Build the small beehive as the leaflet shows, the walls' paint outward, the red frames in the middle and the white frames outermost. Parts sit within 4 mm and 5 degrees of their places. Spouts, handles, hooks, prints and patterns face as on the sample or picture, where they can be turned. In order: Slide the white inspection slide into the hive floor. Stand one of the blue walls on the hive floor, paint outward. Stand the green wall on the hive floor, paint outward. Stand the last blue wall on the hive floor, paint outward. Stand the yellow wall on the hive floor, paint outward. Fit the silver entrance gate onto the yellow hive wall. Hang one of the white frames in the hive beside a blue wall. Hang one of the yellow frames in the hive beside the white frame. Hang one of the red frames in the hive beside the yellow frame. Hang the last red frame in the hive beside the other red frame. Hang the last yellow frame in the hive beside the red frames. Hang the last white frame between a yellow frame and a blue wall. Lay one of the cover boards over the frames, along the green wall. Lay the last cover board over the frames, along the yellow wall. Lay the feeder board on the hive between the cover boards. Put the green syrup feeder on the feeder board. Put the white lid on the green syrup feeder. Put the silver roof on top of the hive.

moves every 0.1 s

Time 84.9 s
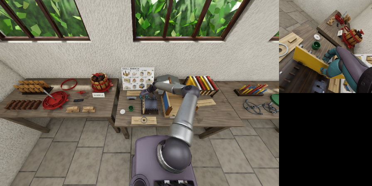C552 R514712399500600500400500499026t515527625i524567625m507567625r490541566l479539560e582612341 E500552

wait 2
Rt500506500i500496500m500495500
hold
Ri500495500
Rt500505500i500495500m500495500
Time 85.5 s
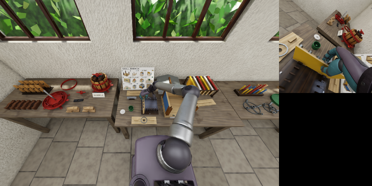C552 R514712399500600500400500499016t515532625i524563625m507563625r490541566l479539560e582612341 E500552

Rt500505500i500495500m500495500
Rt500500499i500495500m500498500
Rt500505498i500498499m499499499
Rt501513495i499496498m499496497r500500498l500500498
